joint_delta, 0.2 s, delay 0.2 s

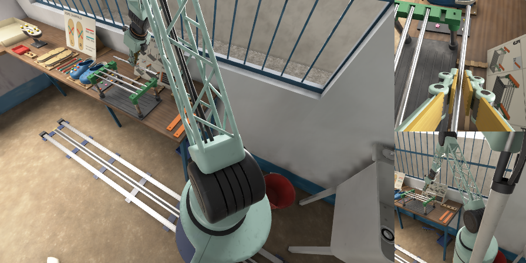R joints 37 46 96 -121 -20 -89, 867 -498 234, 52 -2 -85, -2 -100 1, 11. Torso joints 244. Base. Camera 16 147 843, 29 -50 -81, -86 -50 0

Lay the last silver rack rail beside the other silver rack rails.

R468482542545521477489 B500500500
